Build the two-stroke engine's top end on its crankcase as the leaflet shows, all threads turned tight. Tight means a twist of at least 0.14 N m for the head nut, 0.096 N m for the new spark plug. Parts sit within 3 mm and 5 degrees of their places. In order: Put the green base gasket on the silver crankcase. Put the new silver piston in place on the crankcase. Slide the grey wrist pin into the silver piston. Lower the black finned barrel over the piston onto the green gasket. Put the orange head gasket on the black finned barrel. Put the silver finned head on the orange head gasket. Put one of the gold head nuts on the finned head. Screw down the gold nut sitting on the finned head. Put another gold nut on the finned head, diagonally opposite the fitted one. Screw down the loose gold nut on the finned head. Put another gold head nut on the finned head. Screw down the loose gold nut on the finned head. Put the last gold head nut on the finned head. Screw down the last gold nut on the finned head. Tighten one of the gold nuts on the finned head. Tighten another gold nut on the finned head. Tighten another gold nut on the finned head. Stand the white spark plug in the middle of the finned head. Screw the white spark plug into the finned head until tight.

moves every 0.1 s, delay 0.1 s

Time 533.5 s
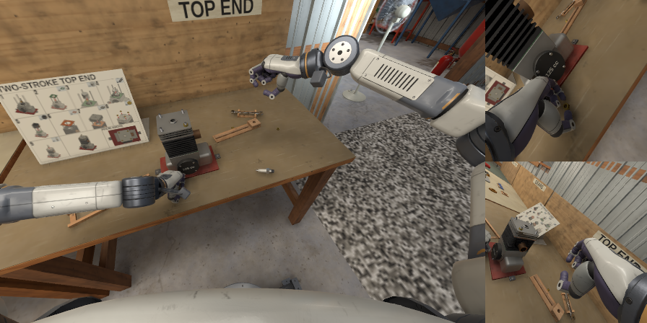C551 R512569375455587521422450537011t518529607i518565608m506544574r490541566l479539559e610550300 L442643329500600502491502400013t517473607i517433608m506457574r490460566l479461559e368566272 E500550

hold
L500501500
L500502500t500495500i500505500
L500502500
Li500505500
Li500505500
Li500505500
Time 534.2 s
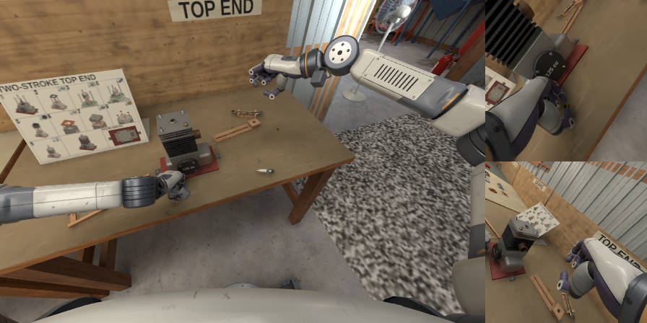C551 R512569375455587521422450537011t518529607i518565608m506544574r490541566l479539559e610550300 L442643329500600502491502400006t517469606i518438608m506457574r490460566l479461559e368566272 E500550

Lt500498500i500505500
Lt500497500i500505500
Lt500500499i500501500
Lt501498498i501502498m500499499r500499499l500500499
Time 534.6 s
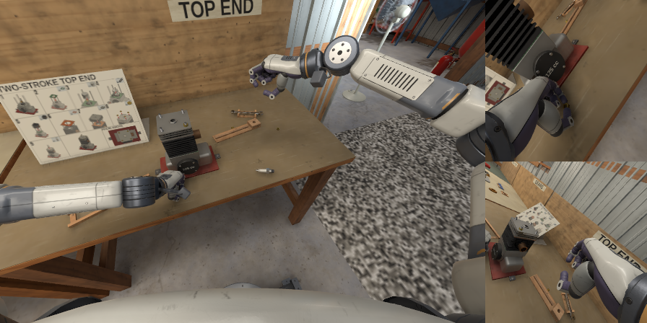C551 R512569375455587521422450537011t518529607i518565608m506544574r490541566l479539559e610550300 L442643330500600502491502400002t517467607i518443608m506457574r490460566l479461559e368566272 E500550

Li501503498m500500497r500500497l501500497
Lt501496499m500500497
Li500504499m500500497r500500497
Lm500500497r500500497l500500498
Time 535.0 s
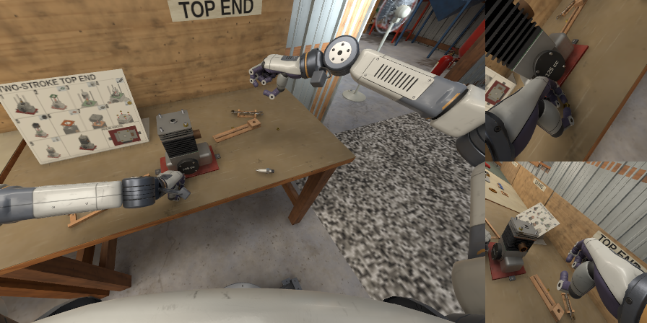C551 R512569375455587521422450537011t518529607i518565608m506544574r490541566l479539559e610550300 L442643330500600502491502400002t518466606i519442607m506457571r490460563l479461557e368566272 E500550

Lm500500497l500500498
Lm500500497r500500497l500500498
Lm500500497l500499498
L499500500
